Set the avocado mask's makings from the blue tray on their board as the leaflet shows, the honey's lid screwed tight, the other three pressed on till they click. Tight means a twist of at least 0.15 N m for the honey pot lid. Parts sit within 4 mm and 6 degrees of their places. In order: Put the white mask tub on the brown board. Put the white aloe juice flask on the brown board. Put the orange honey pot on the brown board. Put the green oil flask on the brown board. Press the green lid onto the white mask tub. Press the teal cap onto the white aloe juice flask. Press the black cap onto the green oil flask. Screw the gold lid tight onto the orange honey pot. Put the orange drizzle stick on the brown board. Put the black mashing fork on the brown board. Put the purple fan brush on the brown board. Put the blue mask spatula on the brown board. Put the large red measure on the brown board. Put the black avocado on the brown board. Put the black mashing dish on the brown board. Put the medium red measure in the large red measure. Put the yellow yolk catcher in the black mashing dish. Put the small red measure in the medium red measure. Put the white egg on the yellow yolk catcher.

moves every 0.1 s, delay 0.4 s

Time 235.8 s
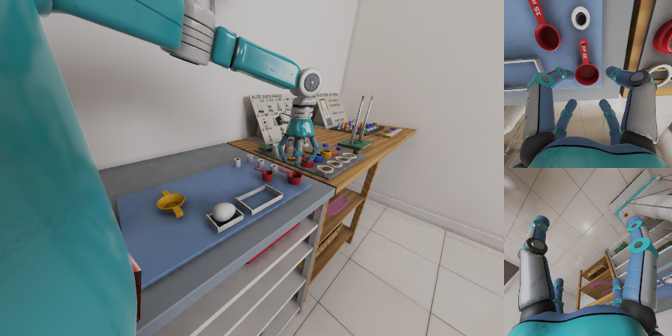C525 R629485207500600501436499577126t500427623i572500623m500572623r428500623e609451140 L536550374500600500516500599062t500540623i535500623m500465623r465500623e470475351 E550525

L499523499501496500500
L498519499501497500500
L499512500
L499505500
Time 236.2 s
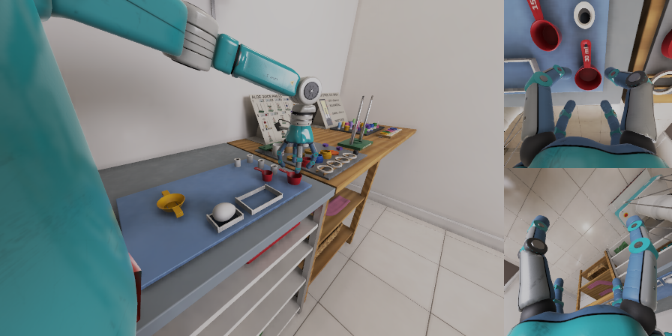C525 R629485207500600501436499577126t500427623i572500623m500572623r428500623e609451140 L535558374499600500510500599066t500540623i540500623m500461623r461500623e472479351 E550525

L500500499
hold
hold
Lt500492500i491500500m500509500r509500500
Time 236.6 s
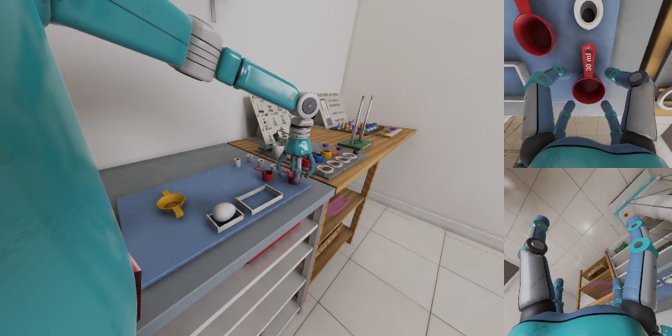C525 R629485207500600501436499577126t500427623i572500623m500572623r428500623e609451139 L535564374499600500508500600066t500540623i540500623m500460623r461500623e473483350 E550525

Lt500488500i488500500m500512500r512500500
Lt500488500i487500500m500512500r512500500
Lt500491501m500508500r508500500
Lt500496499i493500498m500507498r507500498
Lt500494497i489500496m500511496r511500496
Lt500492496i486500494m500515494r514500494
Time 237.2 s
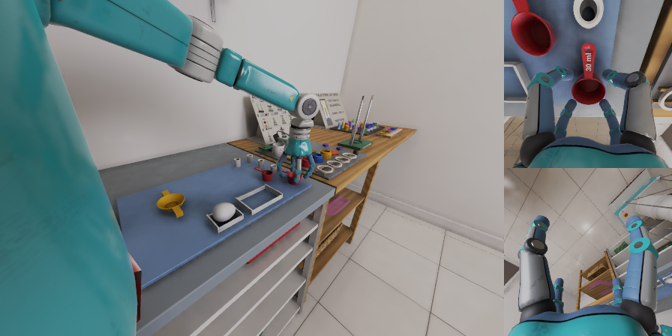C525 R629485207500600501436499577126t500427623i572500623m500572623r428500623e609451140 L535564373499600501508500600050t500531623i532500624m500468623r469500623e473483350 E550525

Li487500495m500513495
Lr513500495
hold
L499492500500501500500
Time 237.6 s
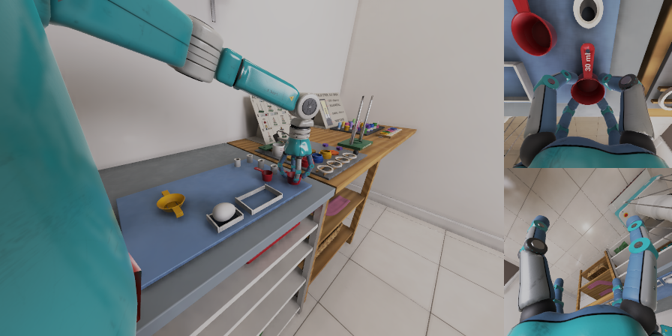C525 R629485207500600501436499577126t500427623i572500623m500572623r428500623e609451140 L535564374499600501508499600042t500528623i528500623m500472623r472500623e473483350 E550525

L499481500
L491470500500506500500
L476464500500513500500
L460467502500518500500
Re500499500 L446476503500520500500e448476506
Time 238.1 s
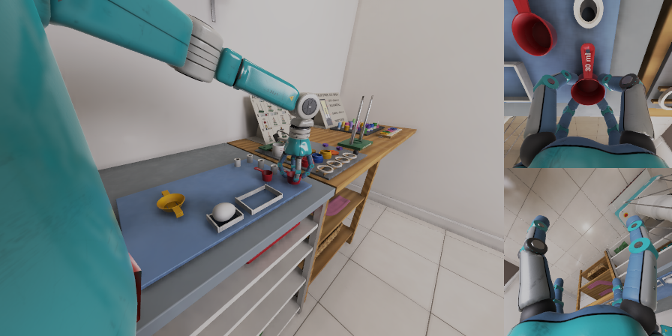C525 R629485207500600501436499577126t500427623i572500623m500572623r428500623e609451140 L535562374499600501508500600042t500527623i527500623m500473623r473500623e472481350 E550525

L439484503499520500500e445479502
L438486503499520500500
L437486503500520500500
L438485503500519500500
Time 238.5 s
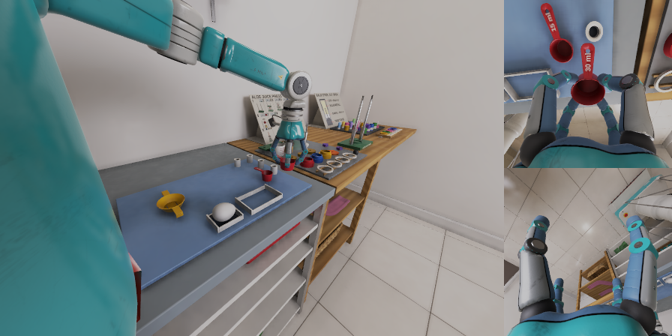C525 R629485207500600501436499577126t500427623i572500623m500572623r428500623e609450140 L523550374499600501528499596042t500527623i527500623m500473623r473500623e455471354 E550525

L438485504500519501500
L439486504500520500500
L438486503499520500500
L438486503499519500500
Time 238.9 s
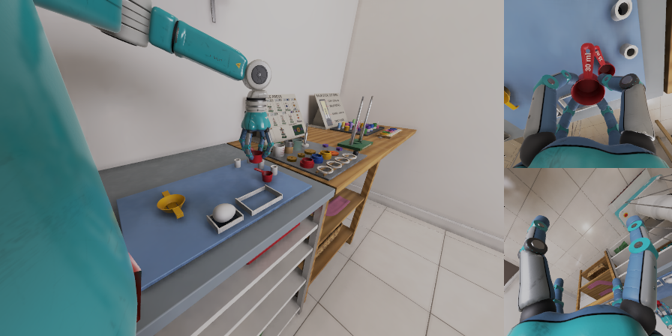C525 R629486207500600501436499577126t500427623i572500623m500572623r428500623e609451139 L496545376499600501555500584042t500527623i527500623m500473623r473500623e431463351 E550525

L438486503500519500500
L438486503500520500500
L437486503500520501500
L438485504500520501500e474488471
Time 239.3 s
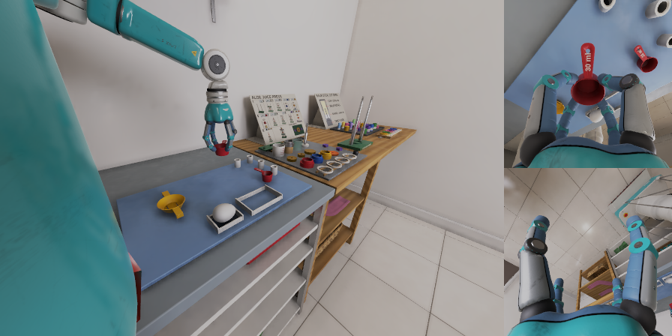C525 R629486207500600501436499577126t500427623i572500623m500572623r428500623e609451139 L470539377500600500576500564042t500527623i527500623m500473623r473500623e411456341 E550525

L440486504500520500500e478490472
L442487503500519500500e482491475
L448488503500516500500
L461490502499513500500
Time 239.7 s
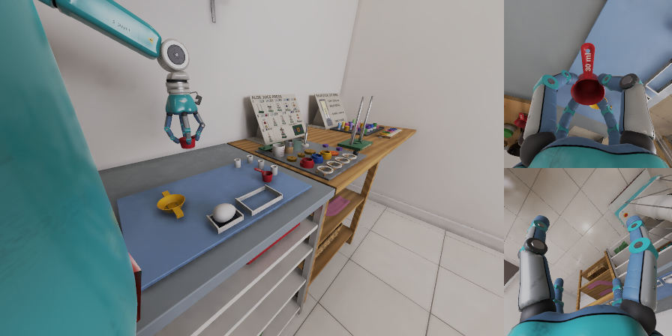C525 R629486207500600501436499577126t500427623i572500623m500572623r428500623e609451140 L443534378499600500592501540042t500527623i527500623m500473623r473500623e398449328 E550525

L475494501499508501500
L489496501500504501500
hold
hold
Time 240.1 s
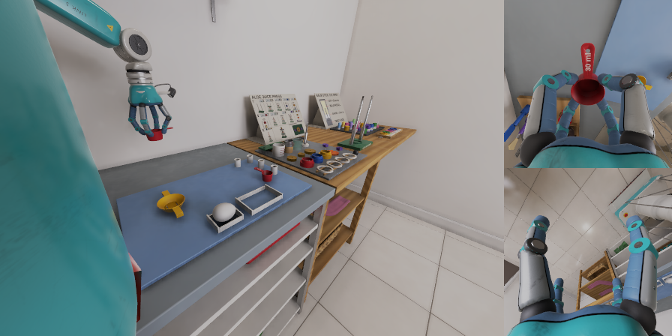C525 R629485207500600501436499577126t500427623i572500623m500572623r428500623e609451140 L420528380500600500599500516042t500527623i527500623m500473623r473500623e392445319 E550525

hold
Lt500492497i488501496m500512496r512501496 B497500500
B487500501
B474500502
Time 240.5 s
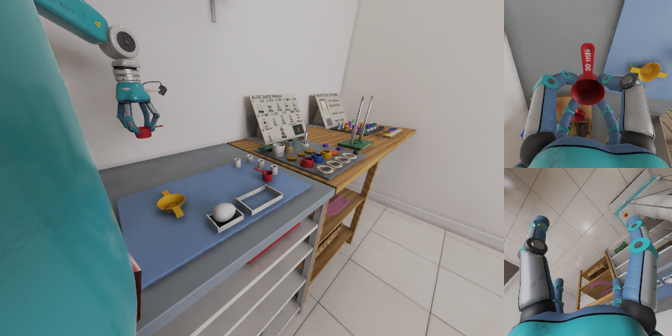C525 R629486207500600501436499577126t500427623i572500623m500572623r428500623e609451140 L416527380499600499599501510042t500527623i527500623m500473623r473500623e392445319 E550525

L496498497501500499500 B462500504
B452500505
Li488501496r512501496 B444500506
Li488501496r512501496 B439500507
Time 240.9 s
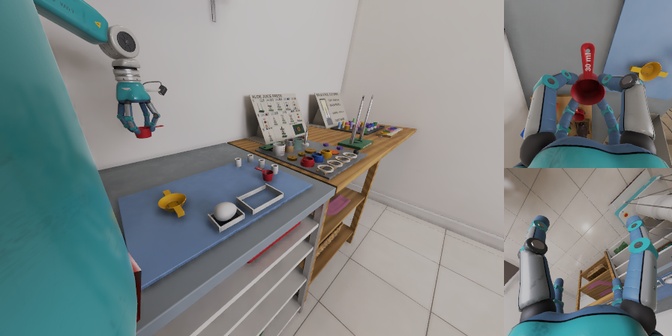C525 R629486207500600500436500577126t500427623i572500623m500572623r428500623e607450138 L416528380499600499599501510042t500527623i527500623m500473623r473500623e389445317 E550525

L499498499i488501496r512501496 B438500507
Li488501496r512501496 B441500507
Li488501496r512501496 B447500507
Li488501496r512501496 B456500506
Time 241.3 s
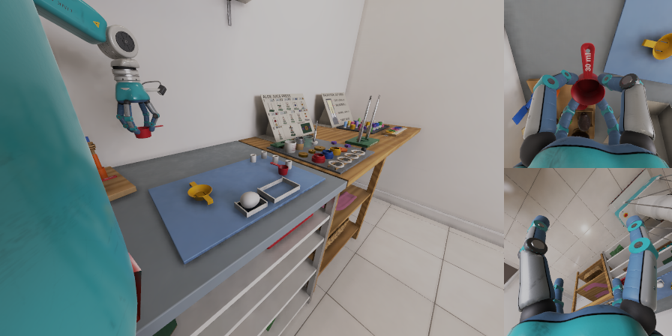C525 R628485207500600501436500577126t500427623i572500623m500572623r428500623e607450137 L416528380500600500599500510042t500527623i527500623m500473623r473500623e388445316 E550525

Li488501496r512501496 B468500505
Li488501496r512501496 B482500503
Li488502496r512502496
Li488502496r512502496
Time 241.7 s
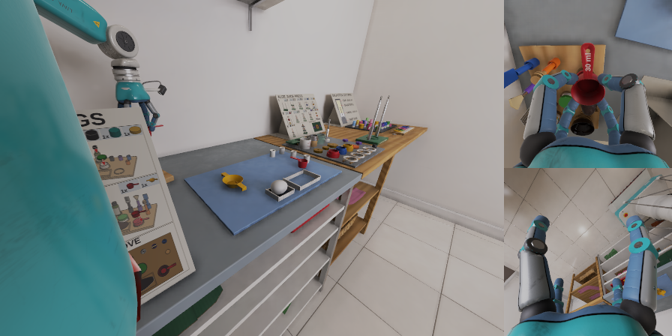C525 R629485207500600501436499577126t500427623i572500623m500572623r428500623e608451139 L416527380500600500599500510042t500527623i527500623m500473623r473500623e390445317 E550525

Li488502496r512502496
Li488502496r512502496
Li488502496r512502496
Li488502496r512502496
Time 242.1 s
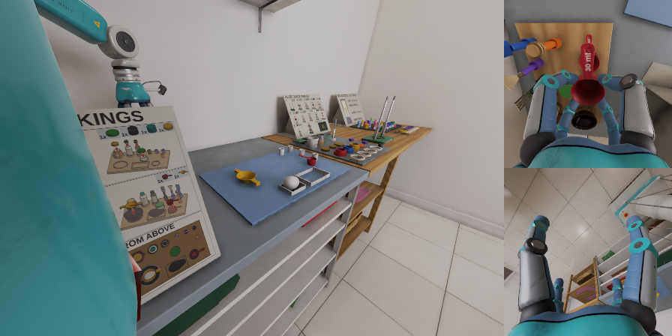C525 R629486207500600501436499577126t500427623i572500623m500572623r428500623e609451139 L416528380500600500599500510042t500527623i527500623m500473623r473500623e392445318 E550525

Li488502496r512502496
Li488502496r512502496
Li488502496r512502496
Li488502496r512502496
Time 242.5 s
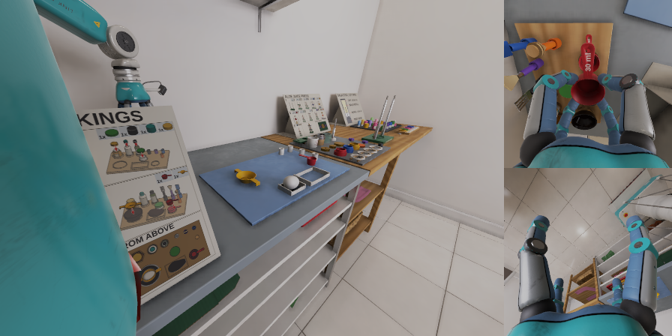C525 R629486207500600501436499577126t500427623i572500623m500572623r428500623e609451140 L416527380500600500599500510042t500527623i527500623m500473623r473500623e392445318 E550525

R500499500 L500504499i488502496r512502496
L500513498i488502496r512502496
L500525497501500500500i488502496r512502496
L500536497i488502496r512502496
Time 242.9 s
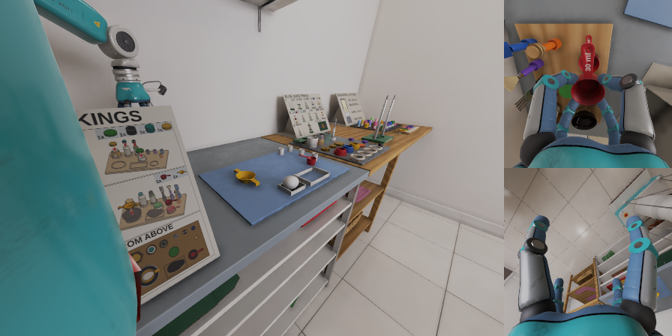C525 R629486207500600501436499577126t500427623i572500623m500572623r428500623e609451140 L416527380500600500599500510042t500527623i527500623m500473623r473500623e392445318 E550525

L500541497i488502496r512502496
L500541499i488502496r512502496
L500537500501499500500i488502496r512502496
L500529500i488502496r512502496
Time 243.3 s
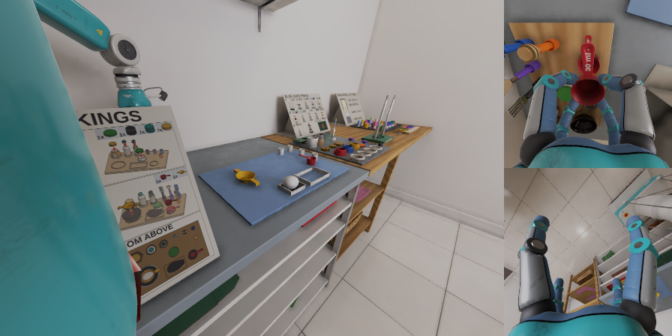C525 R629486207500600501436499577126t500427623i572500623m500572623r428500623e609451140 L416536379500600501599500510042t500527623i527500623m500473623r473500623e393446322 E550525

L499519500i488502496r512502496
L499513499i488502496r512502496
L500507499i488502496r512502496
L500502500t500491497i488502496r512502496
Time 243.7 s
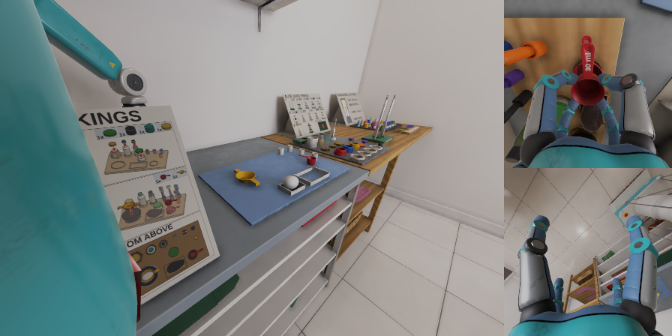C525 R629486207500600501436499577126t500427623i572500623m500572623r428500623e609451140 L416553379500600501599500511042t500527623i527500623m500473623r473500623e398451329 E550525

Li488502496r512502496
Li488502495r512502496
Li488502495r512502496
Li487502495r512502496
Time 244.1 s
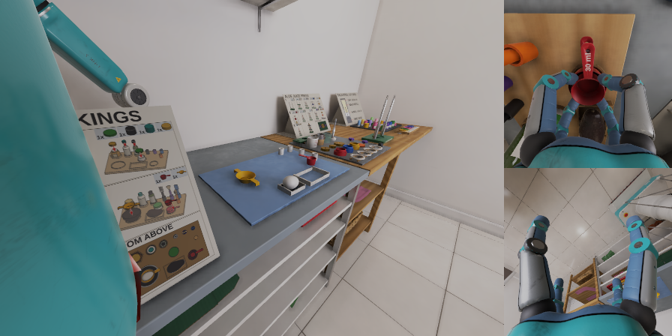C525 R629486207500600501436499577126t500427623i572500623m500572623r428500623e609451140 L416558379500600501599500511042t500527622i527500623m500473623r473500623e399452331 E550525

Li487502496r512502496
Li488502496r512502496
Li488502496r512502496
Lt500495498i492501498m500507498r507501498
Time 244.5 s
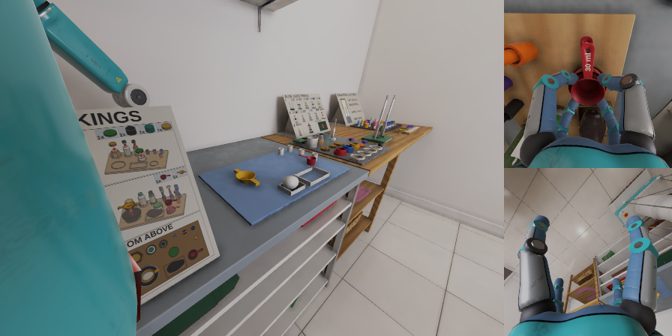C525 R629486207500600501436499577126t500427623i572500623m500572623r428500623e609451140 L416558379500600501599500511042t500527622i527500623m500473623r473500622e399452331 E550525

Lt500499500i499500500m500501500r501500500
Lt500501500i501500500m500499500r499500500
Lt500502500i502500500m500498500r497500500
Lt500503500i503500500m500497500r496500500
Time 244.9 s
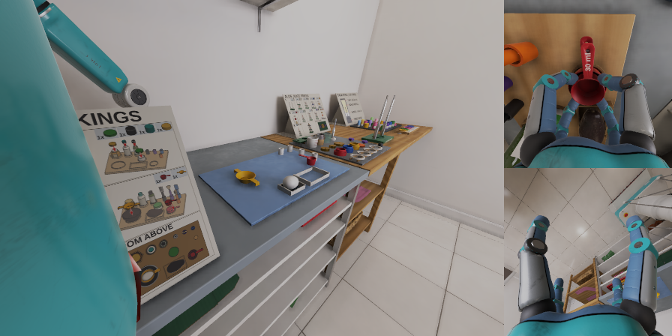C525 R629486207500600501436499577126t500427623i572500623m500572623r428500623e609451140 L416558379500600501599500511042t500527623i528500623m500473623r473500622e399452331 E550525

Lt500505500i505500500m500495500r495500500
Lm500494500r494500501
Lm500493501
hold
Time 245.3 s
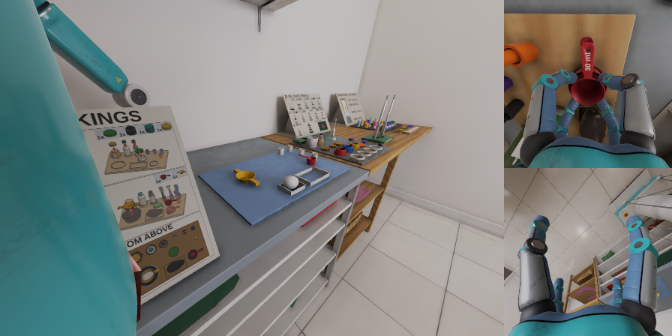C525 R629486207500600501436499577126t500427623i572500623m500572623r428500623e609451140 L416558379499600501599500511046t500530623i530500623m500471623r471500622e400452331 E550525

Lm500499500r499500500
L500493499
L499482500500501500500
L503468500500505500500m500501500
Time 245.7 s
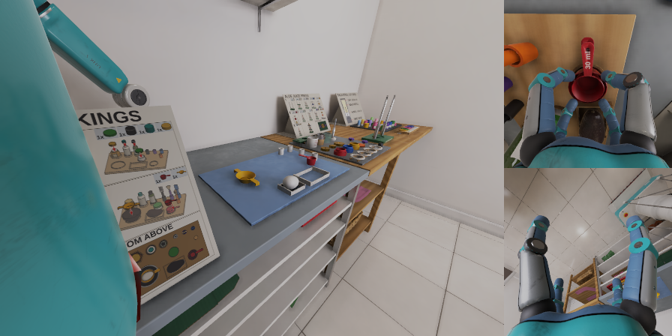C525 R629486207500600501436499577126t500427623i572500623m500572623r428500623e609451140 L416559379499600501599500511056t500534623i534500623m500465623r465500623e400452331 E550525

L511454499500514500500
L524452499500521501500
L542466499499525501500
L557485499499525500500
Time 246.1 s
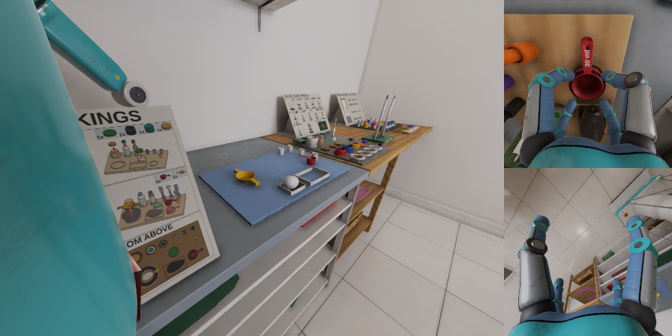C525 R629486207500600501436500577126t500427623i572500623m500572623r428500623e609451140 L416554379499600501600500509057t500534623i534500623m500465623r465500623e397450328 E550525

L564502499499522500500
L564512498499519500500
L564516498500519500500
L564516498500519500500
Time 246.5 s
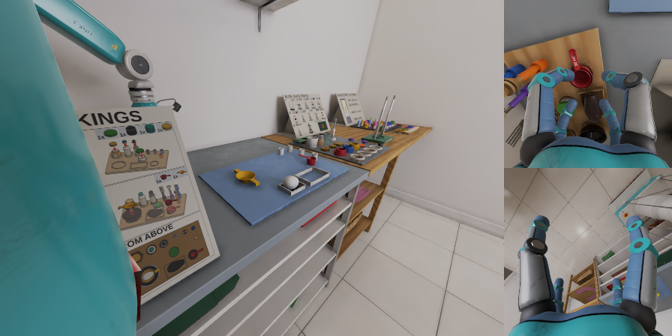C525 R629486207500600501436499577126t500427623i572500623m500572623r428500623e609451140 L430538379499600501598501478056t500534623i534500623m500465623r465500623e397448327 E550525

L564515498500518499500
L563515498500518499500e543518526
L562515498500518500500
L557513499500517500500
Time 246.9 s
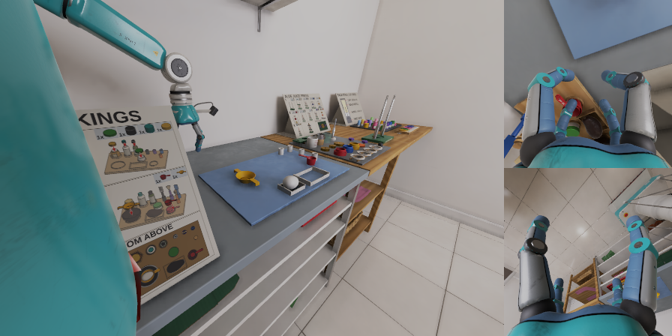C525 R629486207500600501436500577126t500427623i572500623m500572623r428500623e609451140 L457544378499600500587501450056t500534623i534500623m500465623r465500623e410456340 E550525

L544511498500513500500
L529506498500509499500
L513501499
hold
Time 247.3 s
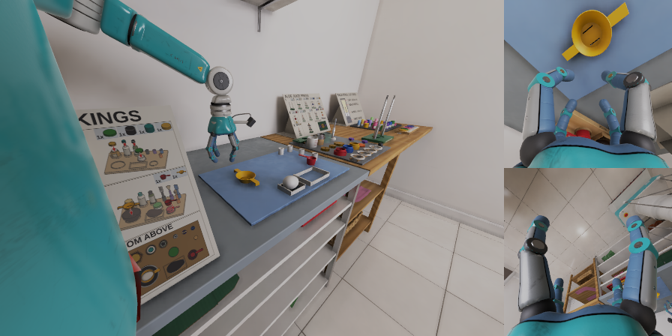C525 R629486207500600501436500577126t500427623i572500623m500572623r428500623e609451140 L485551378499600500570501429056t500534623i534500623m500465623r465500623e429465350 E550525

hold
hold
hold
hold
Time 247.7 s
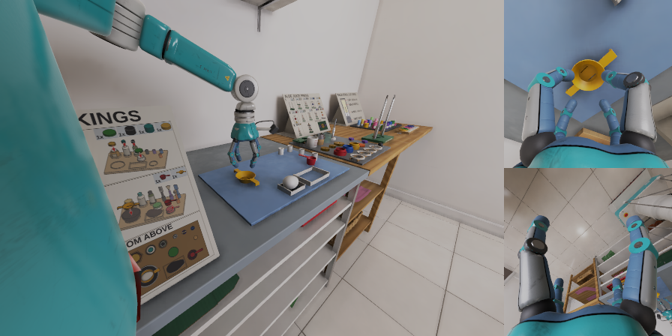C525 R629486207500600501436499577126t500427623i572500623m500572623r428500623e609451140 L495554377500600500562500422056t500534623i534500623m500465623r465500623e436468352 E550525

hold
hold
Lt500507500i507500500m500493500r494500500
Lt500516500i516500500m500485500r485500500
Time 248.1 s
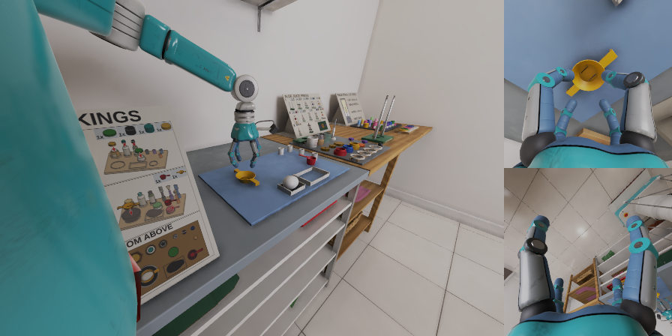C525 R629486207500600501436499577126t500427623i572500623m500572623r428500623e609451140 L495554377500600500562500422056t500534623i534500623m500465623r465500623e435468352 E550525

Lt500523500i523500500m500477500r478500500
Lt500526500i526500500m500474500r474500500
Lt500522500i525500499m500475499r475500499
Lt500513500m500483499r483500499
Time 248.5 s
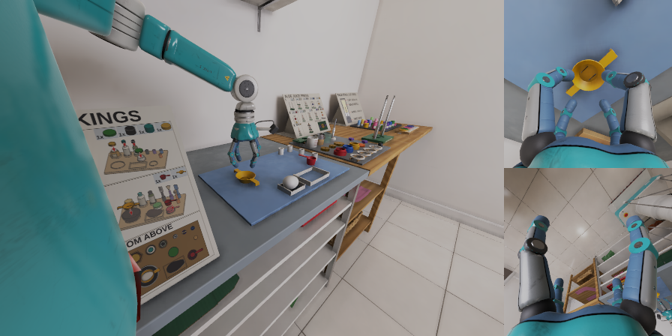C525 R629486207500600501436499577126t500427623i572500623m500572623r428500623e609451140 L495554377500600500562500422063t500538623i537500623m500462623r462500623e435468352 E550525

Lt500508499
L499499499t500503500
hold
hold
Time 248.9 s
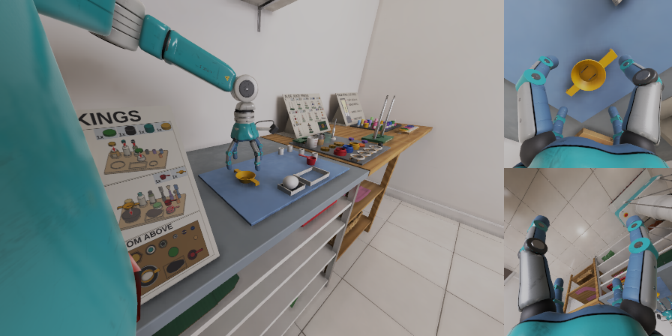C525 R629486207500600501436499577126t500427623i572500623m500572623r428500623e609451140 L495554377500600500562500422123t500568623i568500624m500432623r432500624e435468352 E550525

hold
hold
hold
hold
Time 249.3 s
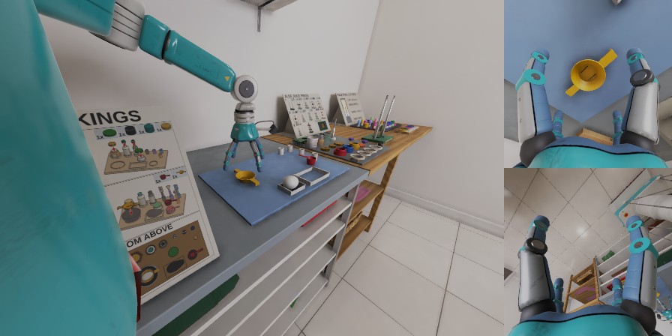C525 R629486207500600501436499577126t500427623i572500623m500572623r428500623e609451140 L495554377500600500562500422126t500573623i573500623m500427623r427500623e435468352 E550525

L499502500
L499511499500500501500
L498520498
L499523499
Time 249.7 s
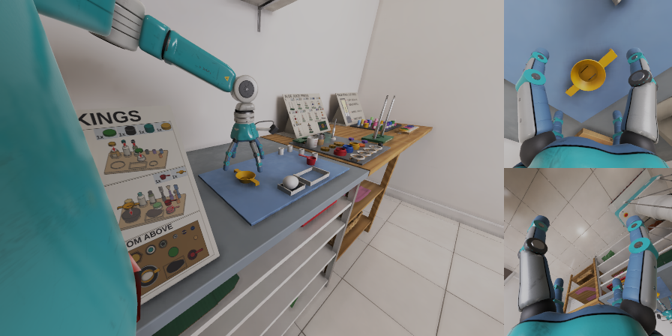C525 R629486207500600501436499577126t500427623i572500623m500572623r428500623e609451140 L495554377500600500562500422126t500573623i573500623m500427623r427500623e435468352 E550525

L499521500
L499516499
L499509499
L500503499
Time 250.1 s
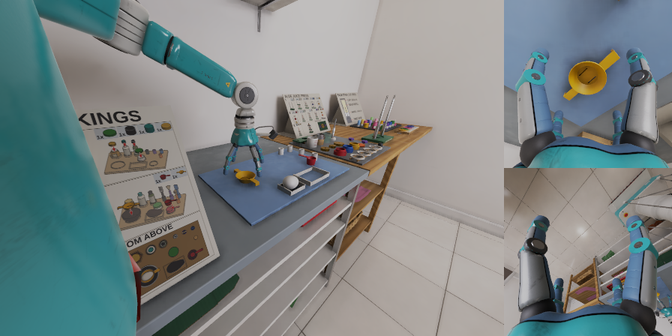C525 R629486207500600501436499577126t500427623i572500623m500572623r428500623e609451140 L494560377499600500562500422126t500573623i573500623m500427623r427500623e437471353 E550525

hold
hold
Lt500498500i496500500m500503500r503500500
Lt500495500i494500500m500506500r506500500
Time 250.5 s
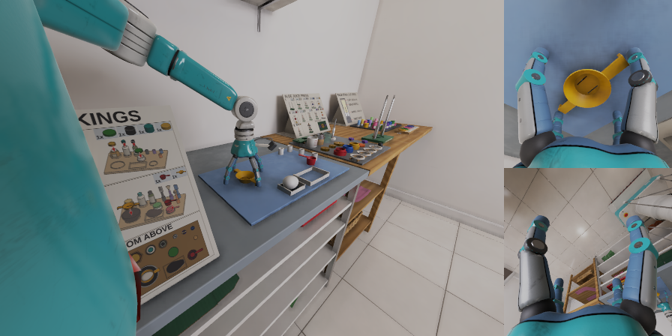C525 R629486207500600501436499577126t500427623i572500623m500572623r428500623e609451140 L494567377499600500562500422126t500573623i573500623m500427623r427500623e439474353 E550525

Li494500500
Lt500496500i496500500m500505500r505500500
Lt500499501i497500501m500504502r503500501
Lt500499501m500504502
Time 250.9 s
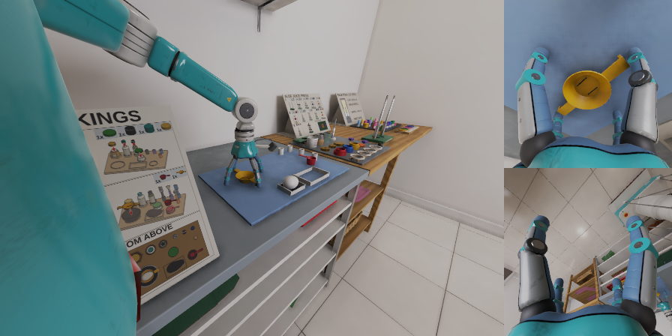C525 R629486207500600501436499577126t500427623i572500623m500572623r428500623e609451140 L494567377499600500562500422126t500571623i570500623m500429623r429500623e439474353 E550525

Lt500497501i496500501m500506502r503500501
Lt500496501
Lm500505501
L499489500501498500500
